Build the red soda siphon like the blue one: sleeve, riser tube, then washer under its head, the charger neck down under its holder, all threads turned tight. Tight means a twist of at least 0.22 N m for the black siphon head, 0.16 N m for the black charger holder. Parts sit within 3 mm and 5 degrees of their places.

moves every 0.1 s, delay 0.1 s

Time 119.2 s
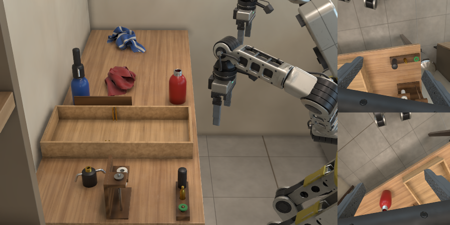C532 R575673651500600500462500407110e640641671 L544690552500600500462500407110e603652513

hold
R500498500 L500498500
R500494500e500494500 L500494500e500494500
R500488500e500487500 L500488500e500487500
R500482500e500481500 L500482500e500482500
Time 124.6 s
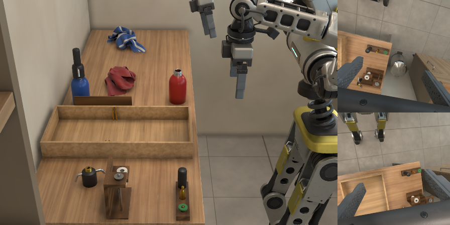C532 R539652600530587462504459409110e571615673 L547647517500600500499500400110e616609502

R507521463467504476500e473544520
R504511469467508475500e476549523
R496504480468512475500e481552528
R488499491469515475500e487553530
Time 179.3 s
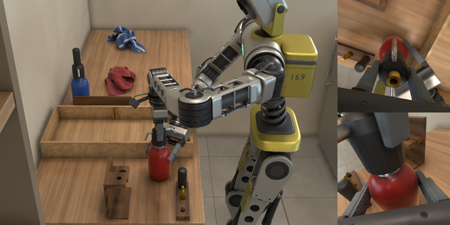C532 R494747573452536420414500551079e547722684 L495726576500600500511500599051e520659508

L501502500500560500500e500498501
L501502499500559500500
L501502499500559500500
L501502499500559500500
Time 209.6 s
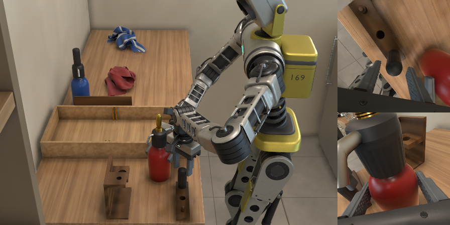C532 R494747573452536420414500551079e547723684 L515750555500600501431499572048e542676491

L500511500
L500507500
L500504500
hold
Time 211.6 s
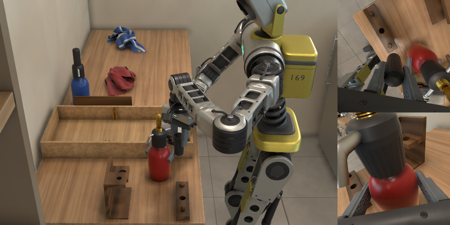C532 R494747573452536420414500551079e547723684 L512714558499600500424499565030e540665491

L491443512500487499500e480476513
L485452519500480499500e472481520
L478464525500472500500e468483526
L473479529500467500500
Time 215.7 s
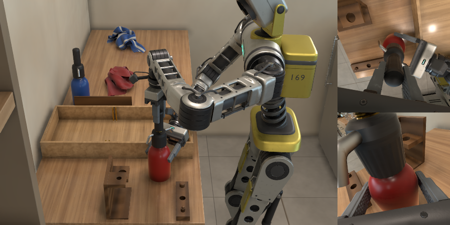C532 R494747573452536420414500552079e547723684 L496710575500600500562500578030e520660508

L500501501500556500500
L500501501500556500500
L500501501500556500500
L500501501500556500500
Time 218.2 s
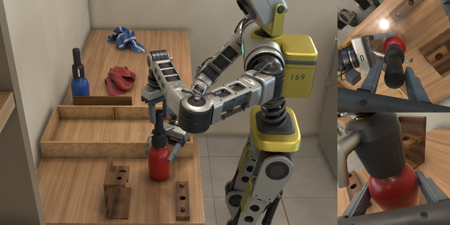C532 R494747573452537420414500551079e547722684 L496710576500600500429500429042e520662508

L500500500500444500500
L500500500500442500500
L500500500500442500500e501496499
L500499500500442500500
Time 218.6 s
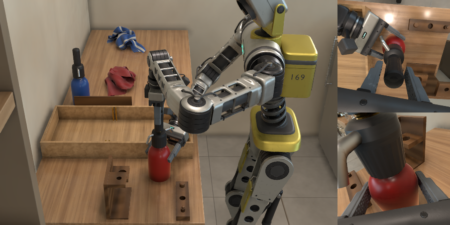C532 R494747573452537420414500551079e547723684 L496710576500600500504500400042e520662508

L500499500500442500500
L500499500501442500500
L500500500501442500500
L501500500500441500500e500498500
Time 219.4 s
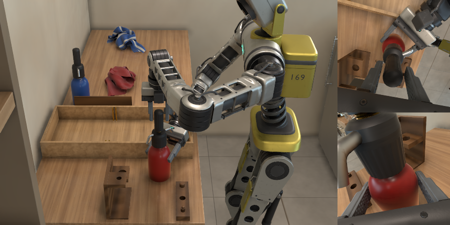C532 R494747573452537420414500551079e547723684 L496710576500600500598500520042e520661508

L500499500500442500500
L500500500500442500500e500498500
L500500500500442500500
L501500500500442500500
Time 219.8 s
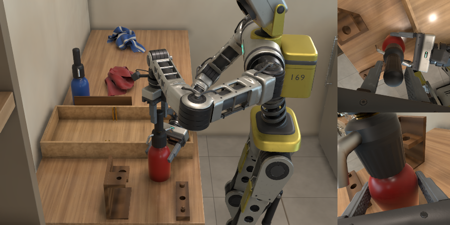C532 R494747573452536420414500551079e547723684 L496710576500600500548500588042e520660508

L500500500500442500500e501495499
L500500500500445500500
L500499500500457500500
L501499500500471500479
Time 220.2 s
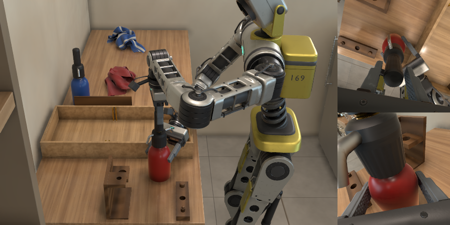C532 R494747573452536420414500551079e547723684 L496710576500600500469500595042e520659508

L500500500500485500500
L500500500
hold
L500500500500502500500
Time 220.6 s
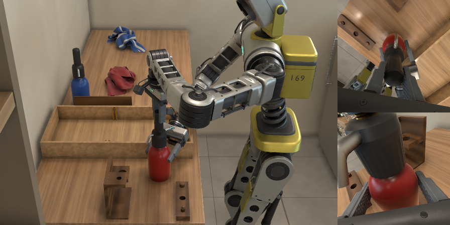C532 R494747573452537420414500551079e547723684 L496710576500600500451500587030e520659508

L500500500500510500500
L500500500500521500500
L500500500500537501500
L500500500500549501500
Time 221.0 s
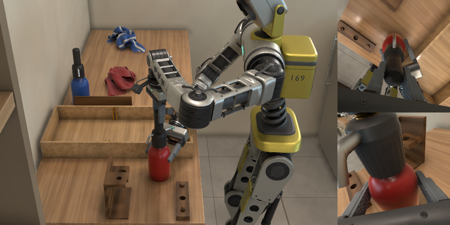C532 R494747573452536420414500551079e547723684 L496710576500600500472500596030e520660508

L500500500500555500500
L500500500500558500500e500500500
L500500501500559500500
L500500501500558500500
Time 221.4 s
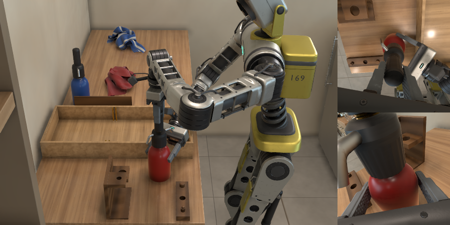C532 R494747573452536420414500552079e547723684 L496710576500600500551500586030e520660508

L500500501501558500500
L500500500501559500500e501501499
L500500501501559500500
L501500501500558500500
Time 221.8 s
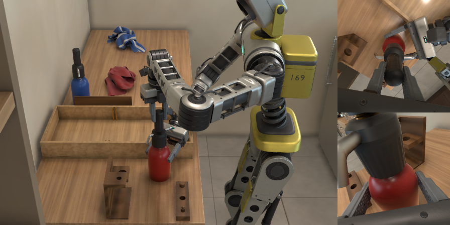C532 R494747573452536420414500552079e547723684 L496710575500600500599500516030e520661508

L501500501500558500500
L501500501501559500500e501501499
L500500500501559499500
L500500500500558499500
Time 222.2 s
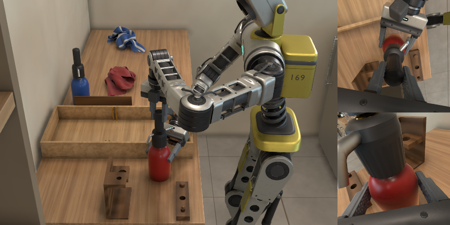C532 R494747573452536420414500551079e547723684 L496710576499600500576500435030e520662508

L501500501500558500500
L501500501500558500500e500500500
L501500500500558499500
L500500500500558499500
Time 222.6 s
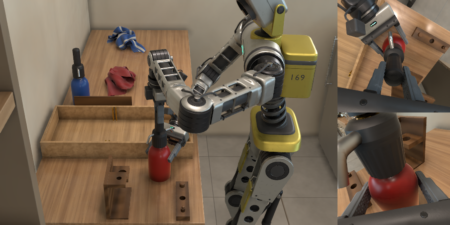C532 R494747573452536420414500551079e547723684 L496710576499600500500500400030e520662508

L501500500500558499500
L501500500500555500500e501498500
L501500500500543500500
L501500500500529500512
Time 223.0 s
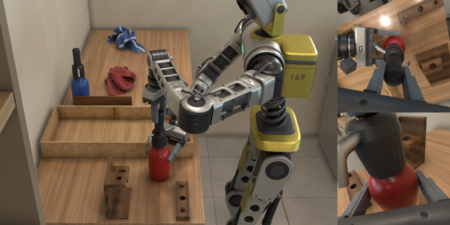C532 R494747573452536420414500551079e547723684 L496710576499600500427500432030e520662508

L500500500500515500500
L500500500500505499500
hold
L500500500500500500500
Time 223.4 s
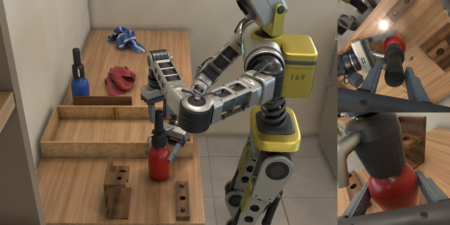C532 R494747573452537420414500551079e547723684 L496710576500600500415500447042e520662508

hold
hold
L500500500500490500500
L500500500500478500500
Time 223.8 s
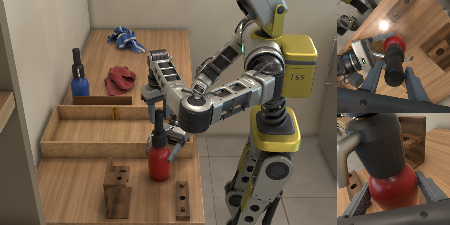C532 R494747573452537420414500551079e547723684 L496710576500600500418500442042e520662508

L500500500500463500500
L500500500500451500500
L500500500500444500500
L501500500500442500500e500497501
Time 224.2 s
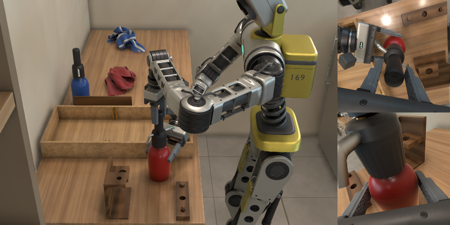C532 R494747573452537420414500551079e547723684 L496710576500600500472500404042e520663508

L501500500500442500500
L500499500500442500500
L500500500500442500500
L500500500500442500500
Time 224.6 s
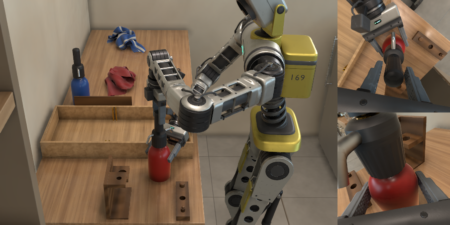C532 R494747573452537420414500551079e547723684 L496710576500600500555500416042e520662508

L500500500500442500500e501497498
L500500500501442500500
L500500500500442500500
L500500500500442500500
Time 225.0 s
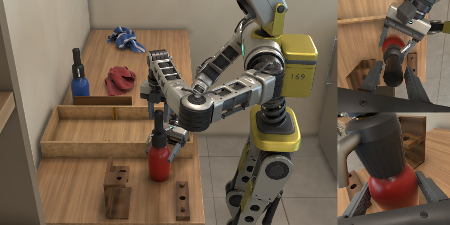C532 R494747573452537420414500551079e547722684 L496710576500600500599500487042e520661508

L500500500500441500500e501496499
L501500500500441500500
L501499500500442500500
L500499500500442500500
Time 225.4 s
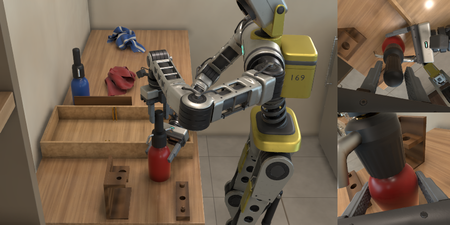C532 R494747573452536420414500551079e547723684 L496710576500600500574500567042e520660508

L500500500500442500500
L500500500500442500500e500496501
L500500500500443500500
L500500500500446500500
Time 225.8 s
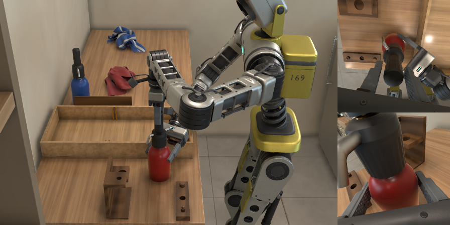C532 R494747573452536420414500551079e547723684 L496710576500600500497500600042e520660508

L500500500500457500500
L500500500500470500479
L500500500500485500500
L501500500500495500500
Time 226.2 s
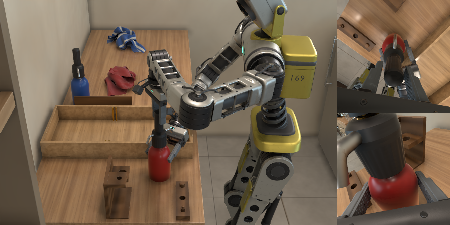C532 R494747573452537420414500551079e547723684 L496710576500600500452500588030e520660508

hold
L500500500500502500500
L500500500500510500500
L500500500500521500500
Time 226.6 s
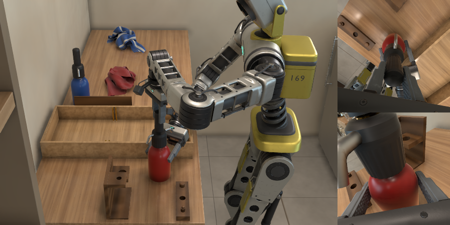C532 R494747573452537420414500551079e547723684 L496710576500600500457500590030e520660508

L500500500500537500500
L500500500500550500500e500499500
L500500500500556500500
L501500500500557500500
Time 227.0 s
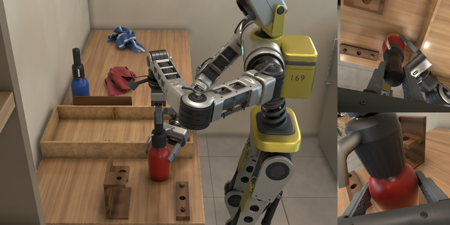C532 R494747573452537420414500552079e547723684 L496710576500600500522500598030e520660508

L501500500500558500500
L500500501500559500500
L500500501500558500500e500498500
L500500500500558500500
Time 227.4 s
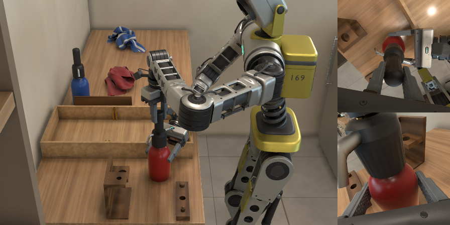C532 R494747573452536420414500551079e547723684 L496710576500600500588500547030e520661508

L500500500501559500500
L500500500501559500500
L501500501500558500500
L501500501500558500500
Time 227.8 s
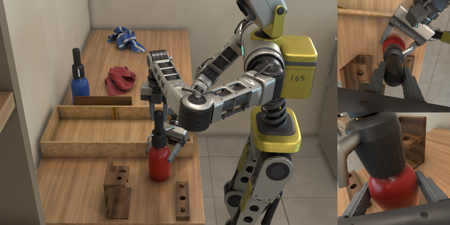C532 R494747573452536420414500551079e547723684 L496710576500600500593500463030e520662508

L501500501500558500500e500499500
L500500500501558500500
L500500500501559500500
L500500500500559500500
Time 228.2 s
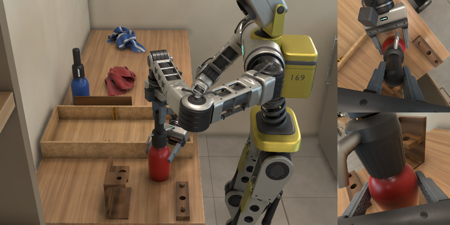C532 R494747573452536420414500551079e547723684 L496710575499600500532500405030e520662508

L501500501500558500500
L501500501500558500500
L500500500500558499500e500500500
L500500500500554499500
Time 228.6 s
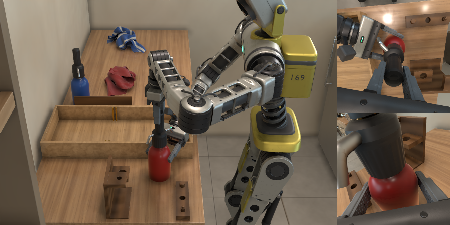C532 R494747573452536420414500551079e547723684 L496710576500600500448500414030e520663508

L501500500500543500500
L501500500500530500512
L501500500500515499500
L500500500
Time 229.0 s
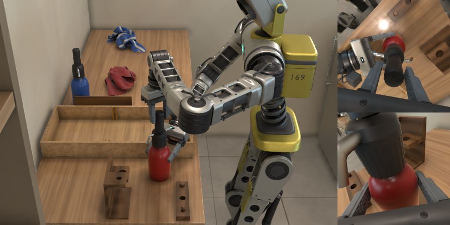C532 R494747573452537420414500551079e547722684 L496710576500600500415500447042e520663508

hold
L500500500500500500500
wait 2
L500500500500490500500
L500500500500478500500
